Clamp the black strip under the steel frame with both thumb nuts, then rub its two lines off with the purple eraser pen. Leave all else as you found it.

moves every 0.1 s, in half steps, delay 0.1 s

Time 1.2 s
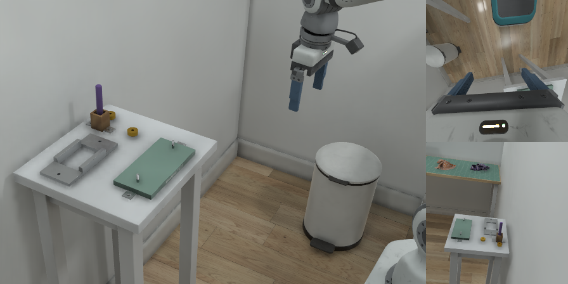C535 R556654515500600500445500416110e596561440

hold
B502500500
B508500500
B516500500
B524500500
B531500500
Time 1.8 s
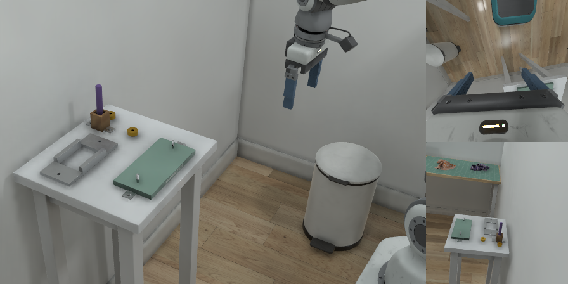C535 R550654519500600500445500416110e591561443

B538500500
B543500501
B547500501
B549500501
B551500501
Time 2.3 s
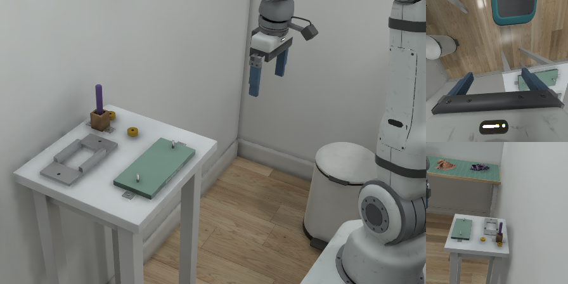C535 R531654532500600500445500416110e571561456

B551500501
B548500501
B545500501
B541500501
B536500501
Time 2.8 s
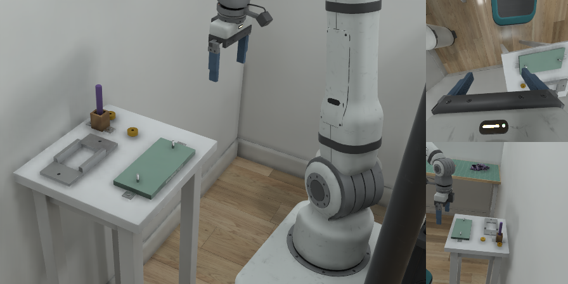C535 R509654546500600500445500416110e550561470

B529500502
B521500502
B513500502
hold
hold
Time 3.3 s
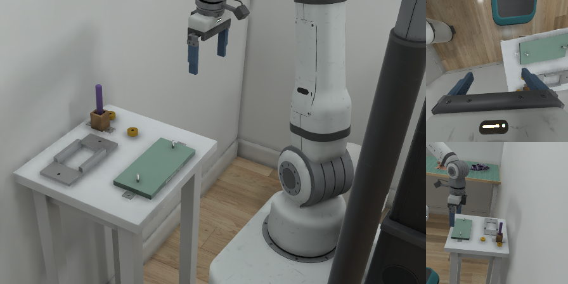C535 R501654551501600500445500416110e542561476

hold
hold
hold
hold
R490504494500506500500 B500500500
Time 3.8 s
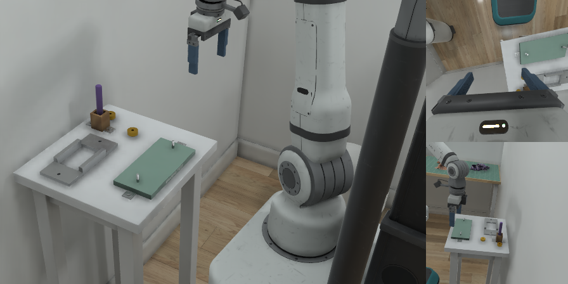C535 R501654551500600500445500416110e542561476

R474512487500514500500
R453524475500528500500
R433534464500540500500
R419540456500546500500
R411544452500550500497
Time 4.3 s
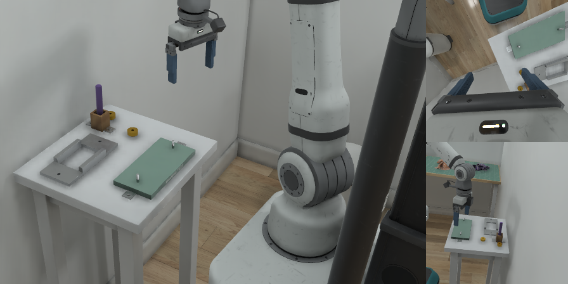C535 R487661544501600500424501435110e537562477

R409546452500554502500
R407546452500554502495
R407546452498554502500
R407546452498554502500
R409546452500554500500
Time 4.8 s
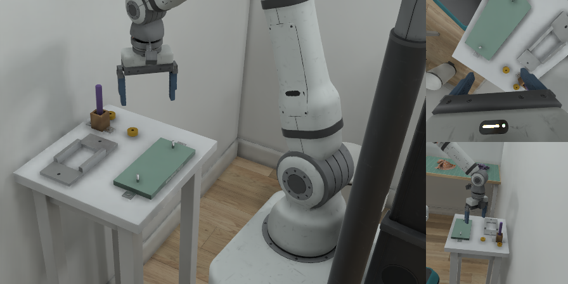C535 R462673531501600500402501481105e522566481

R407544452500554500500
R407546452500554502500
R409546452500552502497
R415542454500550502500
R425536460500544502500
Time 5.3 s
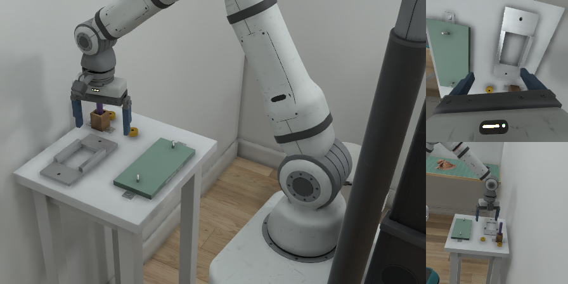C535 R438686518501600500404501529102e504574482

R447526473500532502500
R466516483500520502500
R486506494
R496500498
R500500500500500500500
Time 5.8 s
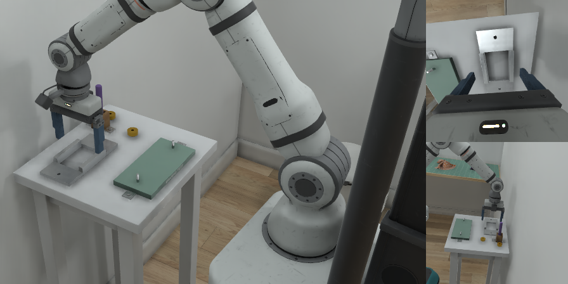C535 R429690514500600500411500545102e498578482

hold
hold
hold
R500512500
R498526502500502500500
R498536502
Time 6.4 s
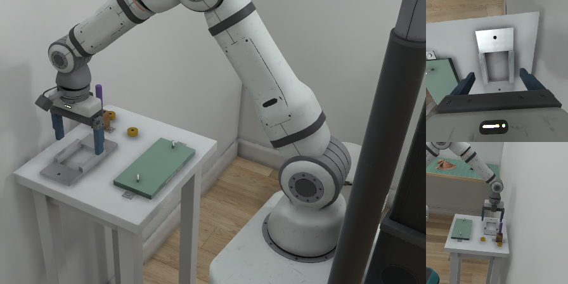C535 R429693514500600500411500546102e496579482

R498538500
R500534500
R500526500
R502514500
hold
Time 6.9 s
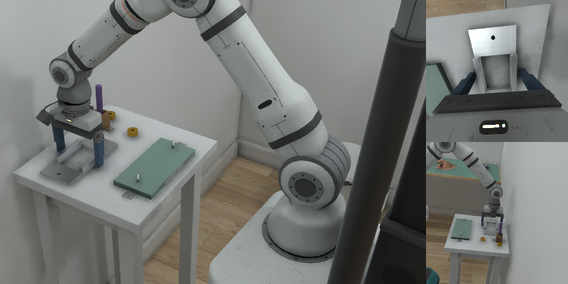C535 R429700514500600500411500546102e493582484

hold
R500500500500500500460
R500500500500500500460
R500500500500500500460
R500500500500500500460
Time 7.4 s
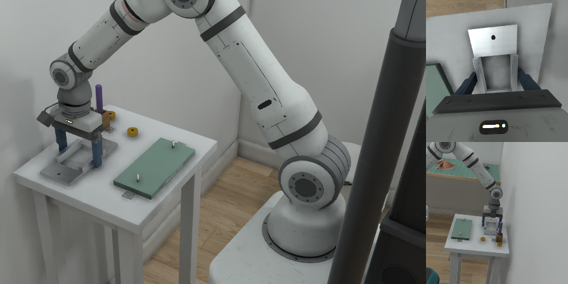C535 R429701514500600500411500546084e493583484

R500500500500500500490
R500500500500500500490
R500500500500500500490
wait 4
R500486500
R500472500
R504450498
R512436498
